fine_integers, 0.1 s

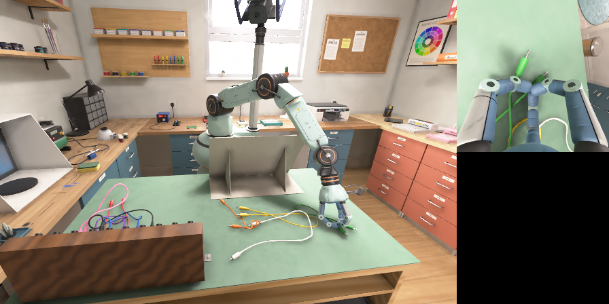R 631 351 830, 49 8 -87, 57 -79 25, 1, tips 0 -10 132, 4 3 128, -9 6 132. Base. Camera 1138 -112 1339, -92 13 -38, 13 99 1
63147,35066,83046,27785,9896,7766,141,0,-1044,13190,446,252,12844,-873,593,13214,0,0,0

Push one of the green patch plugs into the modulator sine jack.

63028,35066,86612,27607,9838,7788,0,0,-696,12990,295,205,12895,-326,143,12866,0,15,-1
